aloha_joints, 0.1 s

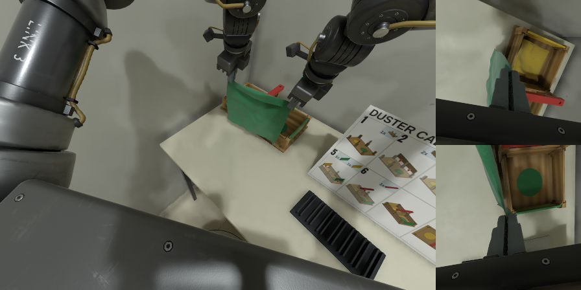R joints 124 17 -113 107 -63 10 -65, 554 -105 261, 29 8 -95, 87 -43 23, 2. L joints 120 5 -118 79 -70 15 49, 641 106 262, 31 9 -95, 88 -42 24, 3. Torso joints 758. Head 15 55. Camera 120 18 593, 56 15 -82, 26 -97 0
[2.095, 0.084, -2.061, 1.385, -1.230, 0.268, 0.856, 0.03, 2.159, 0.296, -1.973, 1.861, -1.106, 0.179, -1.134, 0.02, 0.758, 0.258, 0.958]

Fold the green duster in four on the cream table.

[2.095, 0.083, -2.061, 1.385, -1.230, 0.268, 0.857, 0.05, 2.159, 0.296, -1.973, 1.862, -1.106, 0.178, -1.134, 0.02, 0.758, 0.258, 0.958]
